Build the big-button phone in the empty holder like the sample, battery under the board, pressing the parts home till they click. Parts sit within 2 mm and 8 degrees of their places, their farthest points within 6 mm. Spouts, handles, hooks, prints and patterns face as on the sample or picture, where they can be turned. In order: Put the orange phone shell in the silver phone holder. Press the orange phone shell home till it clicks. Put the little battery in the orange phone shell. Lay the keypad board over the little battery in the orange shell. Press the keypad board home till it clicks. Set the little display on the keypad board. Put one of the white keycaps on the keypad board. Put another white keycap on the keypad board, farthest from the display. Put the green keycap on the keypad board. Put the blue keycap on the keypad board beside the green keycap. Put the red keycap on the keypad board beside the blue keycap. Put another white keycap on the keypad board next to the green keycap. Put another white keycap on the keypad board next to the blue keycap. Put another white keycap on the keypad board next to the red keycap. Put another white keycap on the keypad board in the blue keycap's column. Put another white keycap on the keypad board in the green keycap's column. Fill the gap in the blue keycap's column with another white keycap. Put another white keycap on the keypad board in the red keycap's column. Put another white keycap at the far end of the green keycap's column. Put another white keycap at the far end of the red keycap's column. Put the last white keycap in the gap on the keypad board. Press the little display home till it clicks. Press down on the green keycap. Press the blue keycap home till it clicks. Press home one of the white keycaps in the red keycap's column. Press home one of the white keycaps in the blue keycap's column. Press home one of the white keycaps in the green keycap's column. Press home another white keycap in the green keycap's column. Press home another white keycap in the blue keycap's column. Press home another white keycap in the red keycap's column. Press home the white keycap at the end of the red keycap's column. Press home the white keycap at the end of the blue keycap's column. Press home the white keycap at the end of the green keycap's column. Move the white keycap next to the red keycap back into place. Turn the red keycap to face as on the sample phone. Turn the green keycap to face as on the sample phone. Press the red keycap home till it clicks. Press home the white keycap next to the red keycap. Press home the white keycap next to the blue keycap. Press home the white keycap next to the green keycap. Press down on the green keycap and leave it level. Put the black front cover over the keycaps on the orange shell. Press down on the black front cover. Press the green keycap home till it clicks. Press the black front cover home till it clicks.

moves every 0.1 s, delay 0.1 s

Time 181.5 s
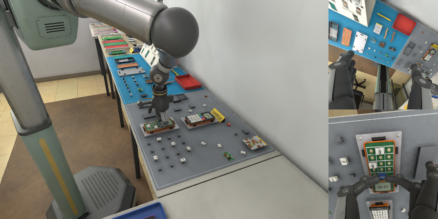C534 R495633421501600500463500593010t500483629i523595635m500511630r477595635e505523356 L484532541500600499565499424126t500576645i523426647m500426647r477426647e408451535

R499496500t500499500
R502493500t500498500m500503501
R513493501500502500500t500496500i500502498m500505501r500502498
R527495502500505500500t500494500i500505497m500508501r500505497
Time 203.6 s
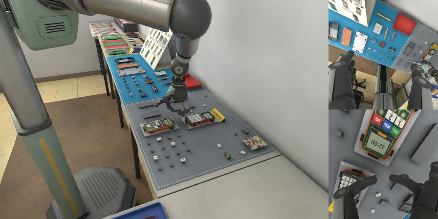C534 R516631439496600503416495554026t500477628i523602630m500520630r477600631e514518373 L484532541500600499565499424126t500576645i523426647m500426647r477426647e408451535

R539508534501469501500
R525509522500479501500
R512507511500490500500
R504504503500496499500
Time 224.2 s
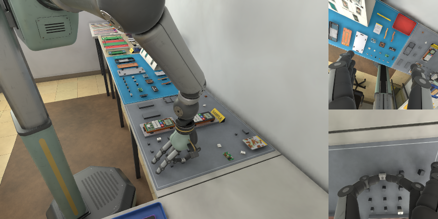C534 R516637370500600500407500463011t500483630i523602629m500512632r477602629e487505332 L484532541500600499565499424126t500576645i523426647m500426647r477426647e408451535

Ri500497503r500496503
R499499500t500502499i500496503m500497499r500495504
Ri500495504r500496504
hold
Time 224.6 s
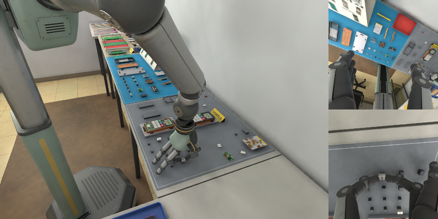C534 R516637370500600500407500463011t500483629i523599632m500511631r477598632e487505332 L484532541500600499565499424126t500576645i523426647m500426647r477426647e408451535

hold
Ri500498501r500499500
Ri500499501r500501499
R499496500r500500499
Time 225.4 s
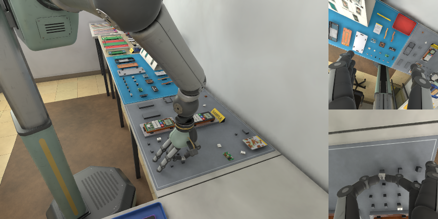C534 R515633371500600500406500467010t500483629i523595635m500511631r477596635e485504331 L484532541500600499565499424126t500576645i523426647m500426647r477426647e408451535

R473489540501538500500
R470495546500543500500
R470499546500545501500
R470500545500544501500
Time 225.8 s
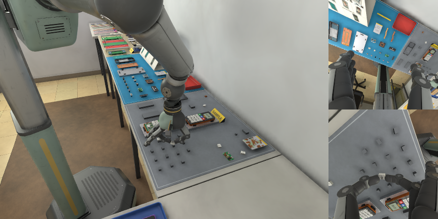C534 R505628387501600500402501518010t500483629i523595635m500511631r477595635e488506333 L484531541500600499565499424126t500576645i523426647m500426647r477426647e408451534

R470500544500543500500e530513529
R471500543501542500500e529513534
R472502541501541500500e528516539
R475504533500534501500e523517537
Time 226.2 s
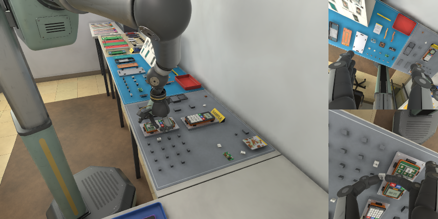C534 R493628406500600500432500574010t500483629i523595635m500511631r477595635e500512346 L484531541500600499565499424126t500576645i523426647m500426647r477426647e408450535

R484504522500522500500e516511526
R492504511501511500500
hold
R498500500500501500500
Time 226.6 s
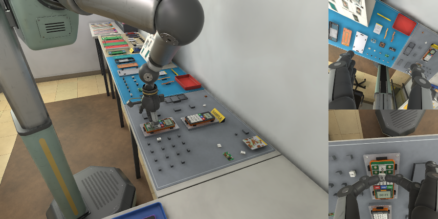C534 R485630417500600500462500593010t500483629i523595635m500511631r477595635e507517357 L484532541500600499565499424126t500576645i523426647m500426647r477426647e408451535

R499499500
hold
hold
R498502500
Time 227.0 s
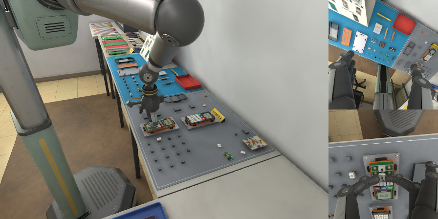C534 R485631417500600500463500593010t500483629i523595635m500511631r477595635e507517358 L484531540500600499565499424126t500576645i523426647m500426647r477426647e408451535

R498504500
R498505499
R498504499
hold
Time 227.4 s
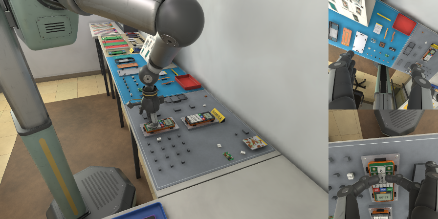C534 R485632417500600500463500593010t500483629i523595635m500511631r477595635e507518358 L484532541500600499565499424126t500576645i523426647m500426647r477426647e408451535

hold
hold
hold
R498499500501500499500t500500499m500499500
Rt500499500m500501500
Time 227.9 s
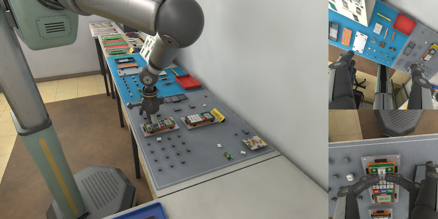C534 R485633417500600500463500593010t500483629i523595635m500511631r477595635e507518358 L484532541500600499565499424126t500576645i523426647m500426647r477426647e408451535

hold
R499496500t500498500m500502500
R500493501t500496500i500503497m500507500r500504497
R504494504500498500500t500495500i500505496m500507500r500505496
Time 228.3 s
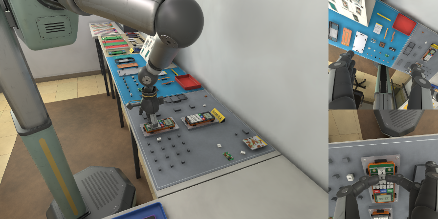C534 R485632417501600501463500593012t500482629i523595635m500511631r477595635e507518358 L484532541500600499565499424126t500576645i523426647m500426647r477426647e408451535

R510496509500497500500t500498500i500506495r500505495
R523497518499494500500r500503497
R535498527499490500500i500503498r500504496
R544499534500488500500r500503498
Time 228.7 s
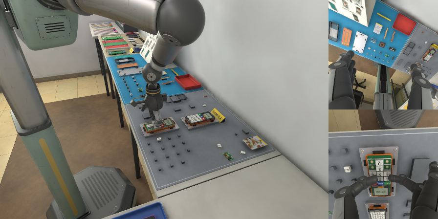C534 R491631421501600500458500591021t500479629i523601631m500518631r477598633e509518361 L484531540500600499565499424126t500576645i523426647m500426647r477426647e408451535

R549499538500487500500e515498534
R550498538500487500500r500504496e514498538
R550498538500487499500e512500539
R549498538500486499500r500502498e510502541
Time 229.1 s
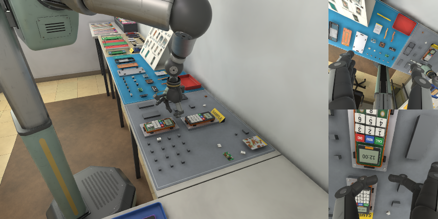C534 R512631437500600500442500581022t500479629i523603629m500518631r477601631e514517374 L484532541500600499565499424126t500576645i523426647m500426647r477426647e408451535

R550499538500486500500e508501544
R550499538500487500500e506501549
R549500538500487499500e503502552
R543505533500488499500e499506552
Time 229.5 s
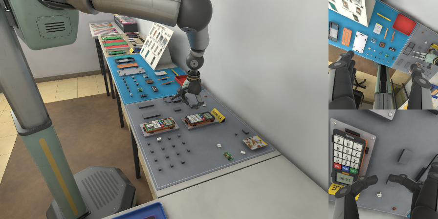C534 R534631454499600500426499567022t500479629i523602629m500518631r477603629e518518394 L484531541500600499565499424126t500576645i523426647m500426647r477426647e408450535

R535509526500490499500
R522509516500494499500
R510506507500498499500
R504503502
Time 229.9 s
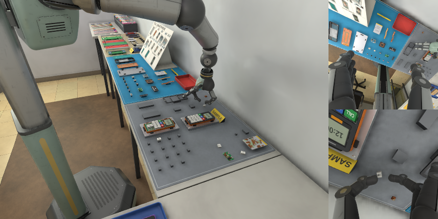C534 R550635466499600500417499556022t500479629i523602629m500518631r477603629e517521413 L484532541500600499565499424126t500576645i523426647m500426647r477426647e408450535

R500500500
R498499499500500499500
hold
hold
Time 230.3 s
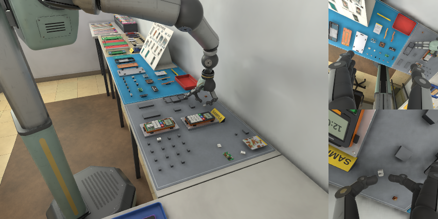C534 R551636466500600500417500555022t500479629i523602629m500518631r477603629e516522414 L484531540500600499565499424126t500576645i523426647m500426647r477426647e408450535

R499503498t500502500m500498500
R500508497500501500500t500505500m500494500
R500508498t500505500
R499504499t500504500m500494500
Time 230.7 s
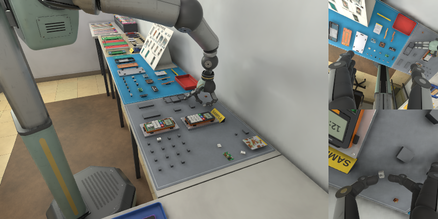C534 R552638466500600500417500556016t500482629i523602629m500515631r477603629e516524415 L484532541500600499565499424126t500576645i523426647m500426647r477426647e408450535

R498501500t500503500m500494499
Rt500503500m500494500
Rt500499500m500497500
Rt500500499i500499501m500498499r500498502
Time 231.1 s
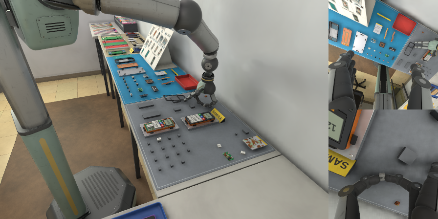C534 R552639466500600500417500556008t500485629i523602629m500510631r477603629e516524415 L484532541500600499565499424126t500576645i523426647m500426647r477426647e408450535

Ri500498502m500499498r500496504
Rt500503499i500497503m500497498r500495505
Rr500496503
Ri500498502r500499501
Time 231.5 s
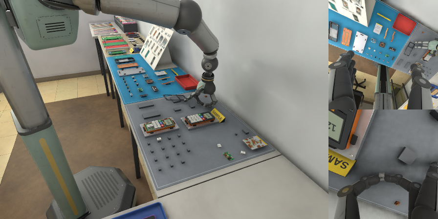C534 R552639466500600500417500556008t500484629i523601631m500510631r477600632e516524415 L484532541500600499565499424126t500576645i523426647m500426647r477426647e408450535

Rt500502499r500499500
Rr500498501
hold
hold
